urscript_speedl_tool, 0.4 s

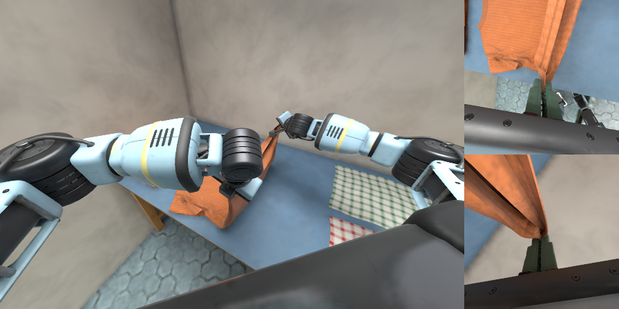R 241 374 664, 0 48 88, -60 -70 39, 2. L 1 368 274, -8 94 34, 82 25 -51, 4. Base. Head -14 40. Camera 1453, 0 64 76, 100 0 0

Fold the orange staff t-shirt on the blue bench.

speedl(in_tool([0.010, -0.096, 0.012, 0.04, 0.02, -0.04]), a=5) # right
rq_move(255) # right
speedl(in_tool([-0.015, 0.076, 0.057, 0.02, -0.09, 0.02]), a=5) # left
rq_move(239) # left
set_base([0.000, 0.000, 0.000])
set_head([0.00, 0.00])
